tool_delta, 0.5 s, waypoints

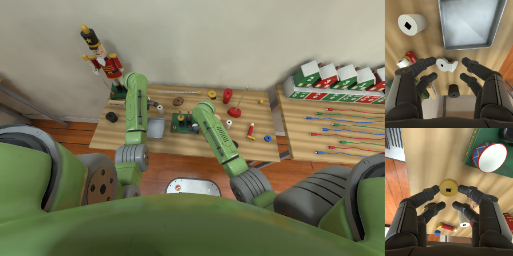R 96 733 312, 20 98 5, -20 -1 98, 33, tips 19 -25 147, 18 25 146, -18 15 144, -18 -15 144. L -282 701 430, -20 98 4, -19 0 -98, 49, tips 19 32 147, 18 -32 146, -18 -32 147, -18 32 147. Base. Camera 801, 0 90 43, 100 0 0

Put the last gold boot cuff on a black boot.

R514567388501500500485t500506499i500494499m500503501r500496502 L500500500t500501499i500500500m500501499r500499499 B501500500
